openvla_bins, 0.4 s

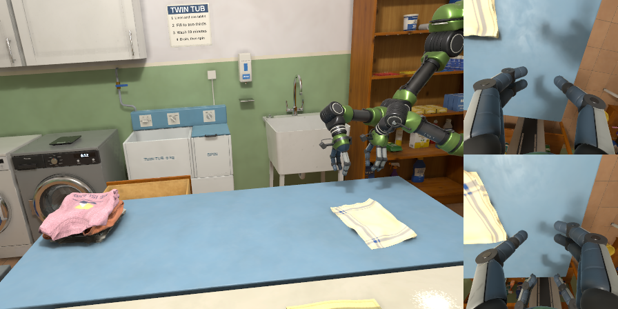R 451 61 1361, 12 94 32, -16 -30 94, 42, tips 0 -30 146, 12 29 147, -12 29 147. L 585 44 1377, -11 95 28, -16 -29 94, 42, tips 0 30 146, 12 -29 146, -12 -29 146. Base. Camera 1458, -6 -95 -31

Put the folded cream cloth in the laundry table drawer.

131 127 126 129 128 129 86 128 128 128 128 128 128 128 128 128 131 127 126 129 128 129 86 128 128 128 128 128 128 128 128 128 130 210 129
